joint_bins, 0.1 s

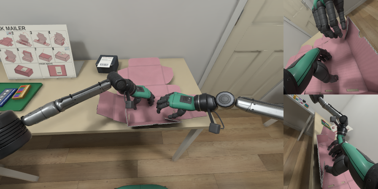R joints 68 73 -87 119 118 -22 -57, 420 -114 850, 14 34 -93, 35 86 37, 38, tips 15 21 124, 21 74 125, 4 74 125, -12 75 122, -28 77 109. L joints 62 29 -71 90 68 -54 -19, 504 -23 797, 5 1 -100, -32 95 0, 65, tips 15 -7 125, 21 -88 125, 4 -87 125, -12 -87 122, -28 -89 109. Torso joints 238. Base. Head -2 41. Camera 139 -2 1288, 67 -2 -74, -3 -100 0

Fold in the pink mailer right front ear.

128 128 127 129 126 130 130 99 128 128 128 128 128 128 128 128 128 128 128 128 128 128 128 128 128 128 128 128 128 128 175 128 128 128 128 128 128 128 128 128 128 128 128 128 128 128 128 128 128 128 128 128
